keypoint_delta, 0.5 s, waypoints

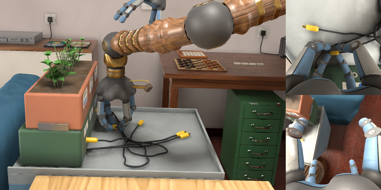R -22 200 1596, -47 87 -14, 46 37 81, 195, tips 0 -110 179, 109 0 179, 0 109 179, -109 0 179. L -74 487 1226, 2 99 11, 60 7 -80, 33, tips 0 27 179, 26 0 179, 0 -26 178, -27 0 179. Camera 510, 1 30 96, 100 -3 0

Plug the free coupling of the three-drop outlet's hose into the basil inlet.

R499500500t500500500 L490497496491499510521500497t500493498i491500497m500510497r511500497
